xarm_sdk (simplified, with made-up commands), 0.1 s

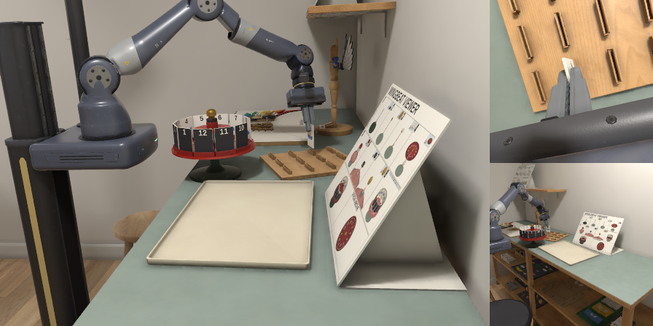R 656 134 96, 13 -38 -91, -95 -32 0, 2. Base. Camera 630 -1278 398, -12 95 -28, 99 11 -5
arm.set_servo_cartesian([655.8, 133.8, 96.1, -179.8, -24.0, -71.3])
arm.set_gripper_position(15)
base.move(0.0, 0.0, 0.0)

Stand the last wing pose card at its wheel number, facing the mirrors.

arm.set_servo_cartesian([637.6, 107.5, 123.7, -179.9, -24.0, -74.4])
arm.set_gripper_position(0)
base.move(0.0, -0.2, 0.0)
